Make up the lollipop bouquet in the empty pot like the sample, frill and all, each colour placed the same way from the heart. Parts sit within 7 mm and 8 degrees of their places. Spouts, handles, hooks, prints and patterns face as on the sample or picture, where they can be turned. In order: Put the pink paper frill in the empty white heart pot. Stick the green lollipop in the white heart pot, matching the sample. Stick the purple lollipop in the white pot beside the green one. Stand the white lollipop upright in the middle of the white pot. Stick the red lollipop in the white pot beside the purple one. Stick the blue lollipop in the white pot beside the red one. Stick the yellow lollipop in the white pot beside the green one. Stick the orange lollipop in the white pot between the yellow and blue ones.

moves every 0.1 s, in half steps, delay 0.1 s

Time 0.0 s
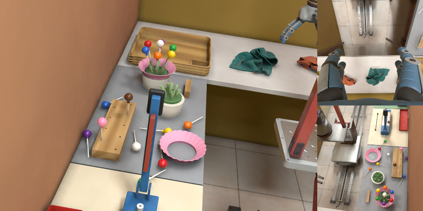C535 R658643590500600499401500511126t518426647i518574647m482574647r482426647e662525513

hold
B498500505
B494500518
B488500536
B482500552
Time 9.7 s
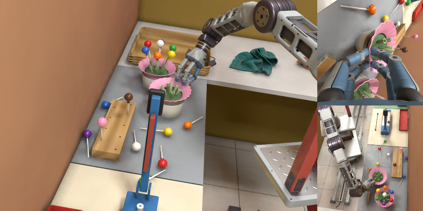C535 R546698582456574449451433445000t518493646i518507646m482507646r482493646e605602539

R496516495
hold
hold
hold
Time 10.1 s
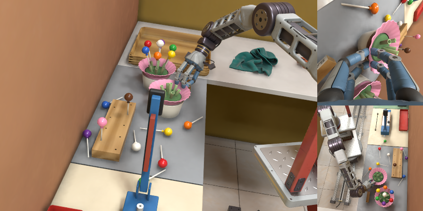C535 R546701582455574450451433445000t518493646i518507646m482507646r482493646e605605539

Rt500504499i500494498m500494498r500506498
Rt500499500i500499500m500499500r500501500
Ri500501500m500501500r500499500
hold
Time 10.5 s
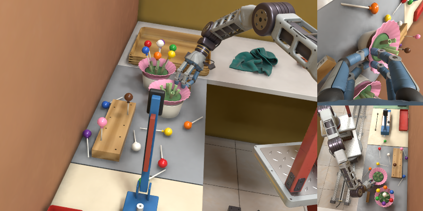C535 R546701582455574450451433445000t519491646i518507647m482508646r482492646e605604539

R499502498t500500499i500501499m500501499r500499499
Rt500499500i500501500m500501500
Rt500495500i500505500m500505500r500495500
Rt500494500i500507500m500506500r500494500
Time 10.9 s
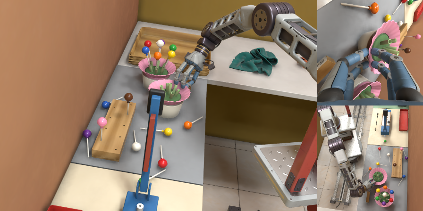C535 R545701582455574450451433445003t518490646i518509646m482509646r482491646e605605539

Rt500496500i500505500m500505500
Rr500497501
R505492506
R516478518t500500501
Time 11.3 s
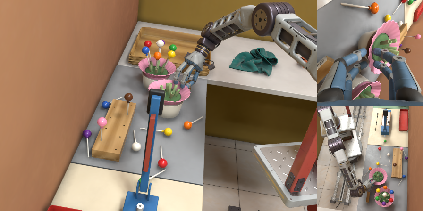C535 R545701582455574450451433445013t518486646i518514646m482515646r482485646e605605539

R526460520502496499500
R532446512503488495500
R526446478505482493500t500496500i500504501m500504501r500496500
R511460434505478490500t500492500i500508501m500507501r500493500
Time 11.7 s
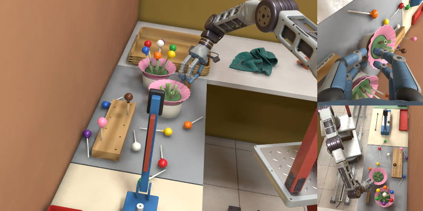C535 R550693585459576449452435441013t518485647i518515646m482515646r482485647e607601539

R497474396505478490500t500489500i500511501m500510501r500490500
R486482384506478489500t500489500i500511500m500511500r500489500
R484488384508478491500t500493500
R475494386508478491500
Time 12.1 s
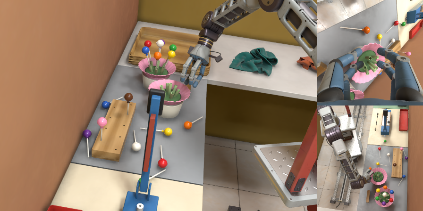C535 R550688565472580447457440432037t518473647i518526647m482526647r482474647e602582532

R471500388506478489500
R463504388506480489500
R459506390508480491500
R458508391508480491500
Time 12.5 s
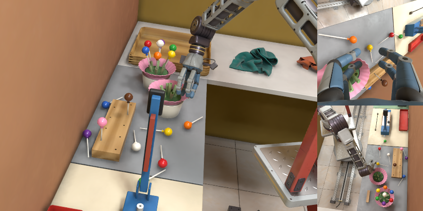C535 R545688542485584448464447424041t518471647i518528647m482529647r482471647e594569521

R455510394509480489500
R452512393509480489500
R452514393509482489500
R449514393509482486500
